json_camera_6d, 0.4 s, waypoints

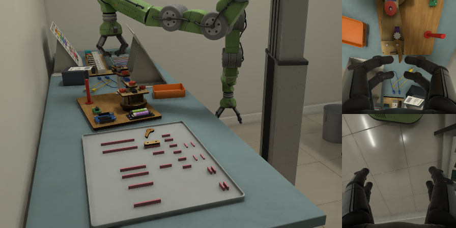R 335 41 2075, 3 93 36, -100 5 -5, 126, tips 18 -74 147, 18 74 147, -18 74 147, -18 -74 147. L -250 -249 1517, 3 93 36, -93 16 -33, 20, tips 19 18 131, 18 -18 131, -18 -18 130, -18 18 131. Base. Camera 1314, -3 -93 -36
{"right": {"position": [0.335, 0.041, 2.075], "rotation": [0.063, 0.354, -0.933, -0.997, 0.054, -0.047], "gripper": 0.126, "thumb": [0.018, -0.074, 0.147], "index": [0.018, 0.074, 0.147], "middle": [-0.018, 0.074, 0.147], "ring": [-0.018, -0.074, 0.147]}, "left": {"position": [-0.250, -0.249, 1.517], "rotation": [0.364, 0.324, -0.873, -0.931, 0.157, -0.330], "gripper": 0.020, "thumb": [0.019, 0.018, 0.131], "index": [0.018, -0.018, 0.131], "middle": [-0.018, -0.018, 0.130], "ring": [-0.018, 0.018, 0.131]}, "base": [0.000, 0.000, 0.000]}

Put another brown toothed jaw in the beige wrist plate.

{"right": {"position": [0.334, 0.041, 2.075], "rotation": [0.067, 0.356, -0.932, -0.997, 0.058, -0.049], "gripper": 0.126, "thumb": [0.018, -0.074, 0.147], "index": [0.018, 0.074, 0.147], "middle": [-0.018, 0.074, 0.147], "ring": [-0.018, -0.074, 0.147]}, "left": {"position": [-0.232, -0.224, 1.450], "rotation": [0.738, 0.219, -0.639, -0.674, 0.289, -0.680], "gripper": 0.023, "thumb": [0.019, 0.020, 0.131], "index": [0.018, -0.019, 0.131], "middle": [-0.018, -0.019, 0.130], "ring": [-0.018, 0.019, 0.131]}, "base": [0.000, 0.000, 0.000]}
